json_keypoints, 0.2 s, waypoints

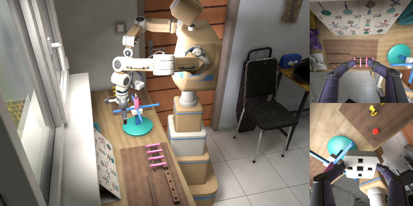R 348 -100 256, -19 13 -97, -58 -82 0, 65, tips 0 -43 146, 0 38 146. L 407 418 350, 1 0 -100, 21 -98 0, 27, tips 0 22 146, 0 -22 147. Base. Camera 292 1483 1177, -3 -82 -57, -100 4 -1
{"right": {"points": [370.8, -116.1, 372.8, 372.6, -65.4, 256.0, 323.1, -134.9, 256.2], "thumb": [0.0, -43.5, 145.8], "index": [0.0, 38.4, 146.3]}, "left": {"points": [406.5, 418.5, 470.0, 412.0, 395.6, 350.0, 402.4, 441.4, 349.9], "thumb": [0.0, 21.9, 145.7], "index": [0.0, -21.5, 146.8]}, "base": [0.0, 0.0, 0.000]}

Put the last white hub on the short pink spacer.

{"right": {"points": [365.0, -71.3, 410.3, 376.7, -27.8, 293.7, 319.5, -68.0, 294.0], "thumb": [0.0, -17.6, 140.8], "index": [0.0, 2.2, 136.2]}, "left": {"points": [406.5, 418.6, 469.8, 412.1, 395.4, 349.8, 402.3, 441.8, 349.8], "thumb": [0.0, 22.0, 145.7], "index": [0.0, -21.6, 146.8]}, "base": [0.0, 0.1, 0.000]}
